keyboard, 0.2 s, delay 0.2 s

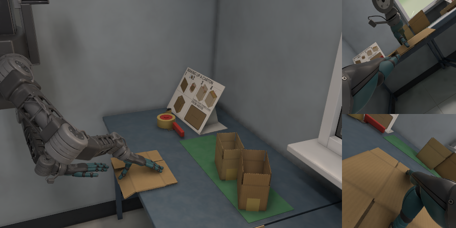R -145 862 1228, 0 100 0, 95 1 33, 96, tips 15 -31 113, 25 146 93, 2 161 92, -20 148 94. L -370 922 1252, 43 89 15, -84 45 -30, 30, tips 55 -104 75, 27 -144 97, 5 -154 102, -18 -145 97. Base. Camera 1652, 0 41 91, 100 -1 0

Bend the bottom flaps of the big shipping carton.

R> index 3 2 -1 middle -1 -9 11 ring 1 2 -1 L> d12 r1 w4
